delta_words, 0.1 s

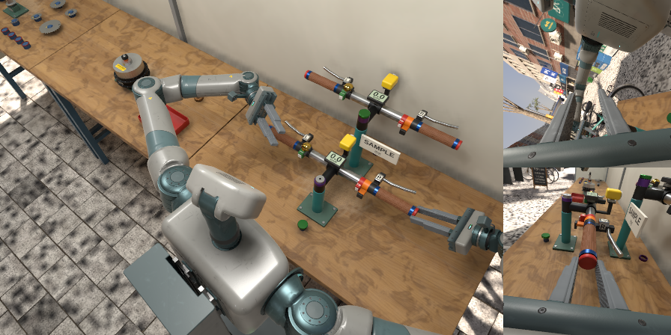R 407 1112 567, -70 39 60, 65 0 76, 31. L -9 942 769, 35 -2 -94, -47 86 -19, 40. Base. Camera 1279, -8 82 57, 100 9 0

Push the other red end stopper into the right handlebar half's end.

R away 1 tipaway 0 close 31 L left 2 away 2 tipaway 0 B500500501
